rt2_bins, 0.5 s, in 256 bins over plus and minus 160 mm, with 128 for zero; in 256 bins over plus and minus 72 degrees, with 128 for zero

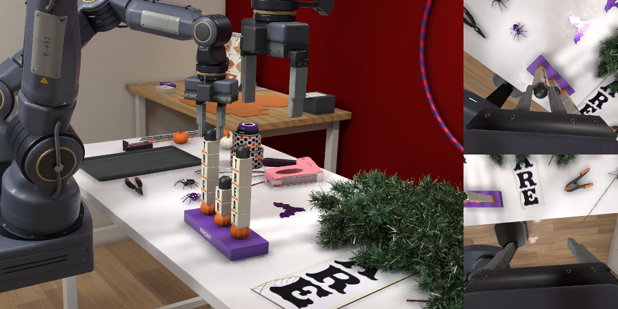R 321 -501 383, 0 0 -100, 0 -100 0, 110. L 468 -83 225, 0 0 -100, 58 -81 0, 32. Base. Camera -251 -1272 571, 53 80 -27, 84 -54 3

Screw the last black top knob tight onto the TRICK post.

0 128 128 128 128 128 128 0 128 128 126 128 128 128 205 128 128 128
